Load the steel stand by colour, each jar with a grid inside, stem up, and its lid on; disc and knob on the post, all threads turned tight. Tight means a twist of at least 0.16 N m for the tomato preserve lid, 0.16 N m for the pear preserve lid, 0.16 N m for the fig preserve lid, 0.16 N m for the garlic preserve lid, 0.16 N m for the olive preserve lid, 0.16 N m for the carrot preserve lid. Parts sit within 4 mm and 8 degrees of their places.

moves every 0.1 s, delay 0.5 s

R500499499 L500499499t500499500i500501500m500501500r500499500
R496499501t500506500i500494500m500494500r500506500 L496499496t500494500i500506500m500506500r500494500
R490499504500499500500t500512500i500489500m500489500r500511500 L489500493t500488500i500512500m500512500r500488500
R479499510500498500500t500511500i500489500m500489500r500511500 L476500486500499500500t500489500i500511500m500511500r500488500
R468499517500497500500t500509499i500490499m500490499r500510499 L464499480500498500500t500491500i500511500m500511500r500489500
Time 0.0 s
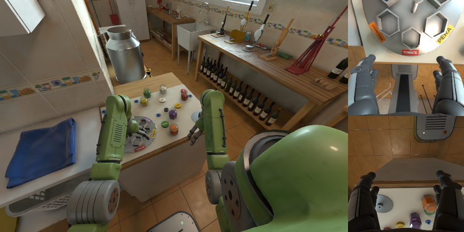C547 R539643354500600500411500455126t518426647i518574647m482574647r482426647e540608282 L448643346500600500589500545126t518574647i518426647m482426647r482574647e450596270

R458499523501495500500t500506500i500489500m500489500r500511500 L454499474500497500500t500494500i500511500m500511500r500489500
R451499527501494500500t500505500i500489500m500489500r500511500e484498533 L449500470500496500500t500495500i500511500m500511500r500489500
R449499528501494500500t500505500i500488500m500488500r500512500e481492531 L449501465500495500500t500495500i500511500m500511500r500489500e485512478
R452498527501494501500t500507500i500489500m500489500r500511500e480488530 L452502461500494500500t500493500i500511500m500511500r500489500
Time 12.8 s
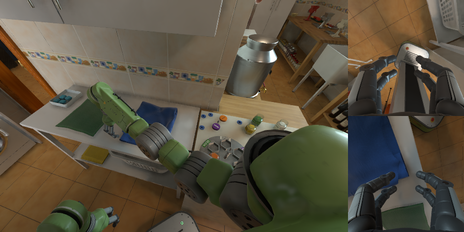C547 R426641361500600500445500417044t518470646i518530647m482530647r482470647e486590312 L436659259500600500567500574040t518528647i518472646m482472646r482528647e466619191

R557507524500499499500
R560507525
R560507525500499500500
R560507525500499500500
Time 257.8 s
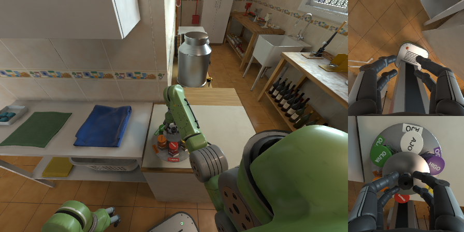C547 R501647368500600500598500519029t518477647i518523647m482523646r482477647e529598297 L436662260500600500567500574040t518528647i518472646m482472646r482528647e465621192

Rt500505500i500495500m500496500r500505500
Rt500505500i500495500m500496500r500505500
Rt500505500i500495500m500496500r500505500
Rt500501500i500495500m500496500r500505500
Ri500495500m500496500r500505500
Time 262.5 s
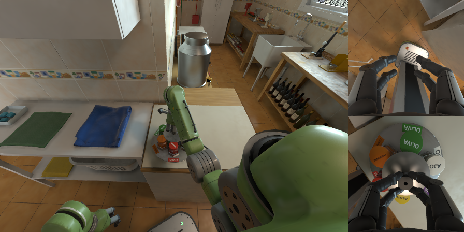C547 R501648368500600500541500591009t519486646i518512646m482512646r482488646e527611300 L436662260500600500567500574040t518528647i518472646m482472646r482528647e465621192

Rt500499500i500501500m500501500r500499500
Rt500499500i500501500m500501500r500499500
R500499498500498500500t500498500i500501500m500502500r500499500
R500499499500493500500t500498500i500502500m500502500r500498500
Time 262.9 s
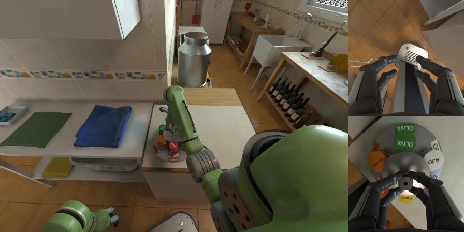C547 R501648368500600500552500585009t519486646i518512646m482512646r482488646e527612301 L436662260500600500567500574040t518528647i518472646m482472646r482528647e465621192

R501499499500481500500t500494500i500507500m500506500r500493500
R501499499500469500500t500494500i500509500m500509500r500490500e501492497 Le500501500
R501499499501456500500
R500499499500448501500i500504500m500504500r500497500
R500500499500444500500i500501500
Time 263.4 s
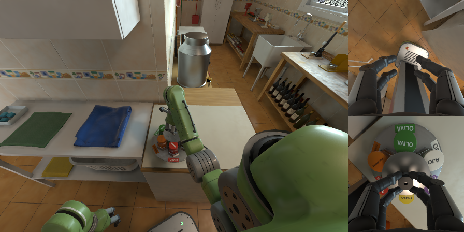C547 R501648368500600500551500586014t519484646i518514647m482514646r482486647e527612300 L436662260500600500567500574040t518528647i518472646m482472646r482528647e465621192

R500499499500444500500
R500499499500444500500t500499500
R501499499500444500500
R501499499500443500500
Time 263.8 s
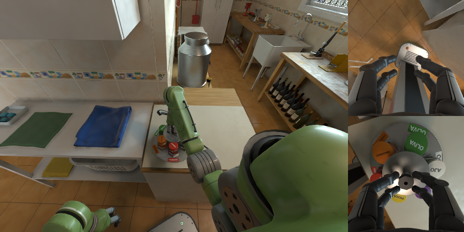C547 R501648368500600500513500599028t519478646i518522647m482522646r482477647e528610299 L436663260500600500567500574040t518528647i518472646m482472646r482528647e465622192

R501500499500444500500e500499499
R500500499500444500500
R500499499500444500500e500501501
R500498499500443500500e500501501
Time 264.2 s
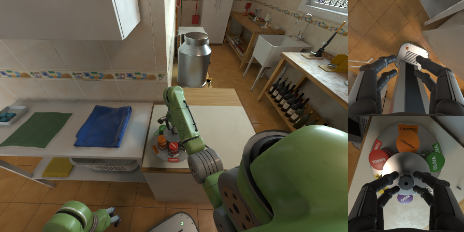C547 R501648368500600500438500579030t519478646i518523647m482523646r482477647e528606298 L436663260500600500567500574040t518528647i518472646m482472646r482528647e465622192

R500499499500443500500
R500499499500443500500e500498500
R501500499500444500500e500500501
R501500499500444500500e500501501
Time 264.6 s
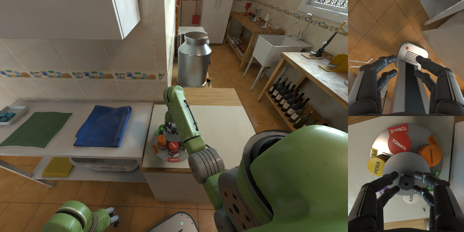C547 R501648368500600500401500510030t519477646i518523647m482523646r482477647e528604298 L436662260500600500567500574040t518528647i518472646m482472646r482528647e465622192

R500499499500444500500e500500501
R500499499500443500500e500501501
R500499499500443500500e500501501
R501500499500443500500e500500500
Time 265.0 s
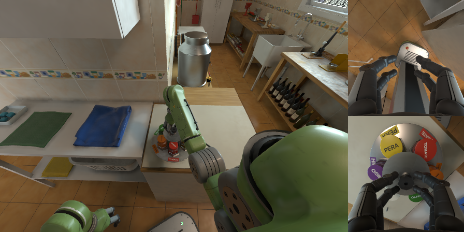C547 R501647368500600500424500435030t519477646i518523647m482523646r482477647e528603298 L436662260500600500567500574040t518528647i518472646m482472646r482528647e465621192

R500500499500445500500e500499500
R501499499500451500500e500500500
R500499499500459500500
R500499499500470500500e500501500 Le500499500
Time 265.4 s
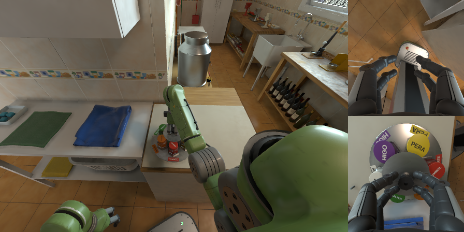C547 R501647368500600500494500400030t519477646i518523647m482523646r482477647e528603298 L436661260500600500567500574040t518528647i518472646m482472646r482528647e465621192

R500499499500481500500
R501499499500491500500
hold
hold
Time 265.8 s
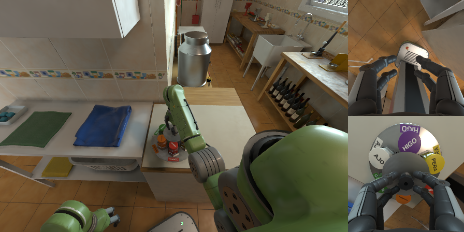C547 R501647368500600500565500424030t519477646i518523647m482523646r482477647e528603298 L436661260500600500567500574040t518528647i518472646m482472646r482528647e465621192

hold
Rt500504500i500495500m500496500r500505500
hold
Rt500504500i500495500r500505500
